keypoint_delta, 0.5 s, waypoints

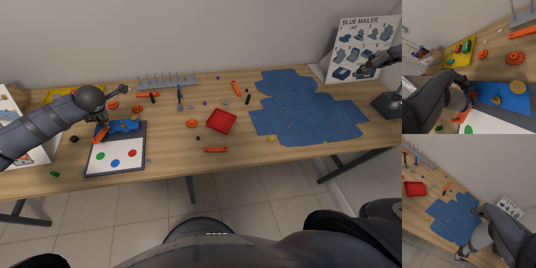R 429 268 320, 0 100 0, -14 0 99, 96, tips 15 -12 123, 21 106 124, 4 106 125, -13 107 122, -28 104 102. L -382 518 399, -5 99 -9, 73 -3 -68, 13, tips 16 -32 125, 24 -61 125, 5 -60 123, -10 -43 56, -22 -42 51. Base. Camera 1397, 0 83 56, 100 0 0

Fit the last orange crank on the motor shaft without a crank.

R500500500t500500500 L500500500511500490489501511t498507499i500492500m501492501r500502505l501502506 B500500500
